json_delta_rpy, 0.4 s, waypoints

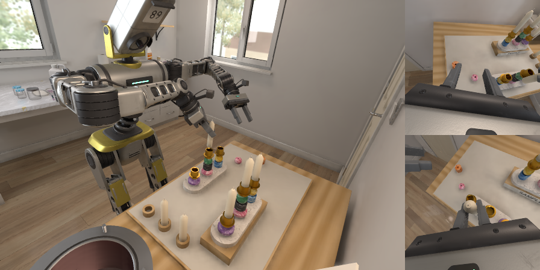R 389 108 1017, 45 46 -77, 72 -70 0, 20. L 421 302 1021, 74 -27 -61, -34 -94 0, 50. Base. Camera 782 -468 1372, -53 70 -47, 77 63 7

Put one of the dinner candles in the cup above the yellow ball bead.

{"right": {"position": {"x": 23.4, "y": 40.7, "z": -8.0}, "rotation": {"roll": 0.1, "pitch": 0.0, "yaw": 0.0}, "grip": 0.00}, "left": {"position": {"x": 0.1, "y": 0.2, "z": -0.1}}}
